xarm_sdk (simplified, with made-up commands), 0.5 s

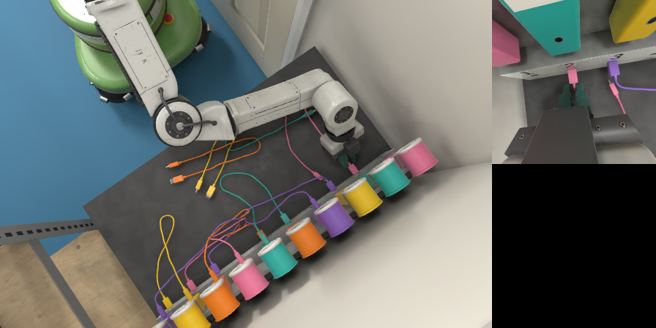R 932 235 40, 53 0 -85, 0 -100 0, 11. Base. Camera 877 -49 1124, -8 6 -100, 58 81 0
arm.set_servo_cartesian([932.3, 235.1, 39.9, 179.9, -32.0, 0.1])
arm.set_gripper_position(100)
base.move(0.0, 0.0, 0.0)

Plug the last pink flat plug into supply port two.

arm.set_servo_cartesian([944.7, 233.7, 41.0, 179.8, -32.5, 0.0])
arm.set_gripper_position(98)
base.move(-0.3, 0.0, 0.0)
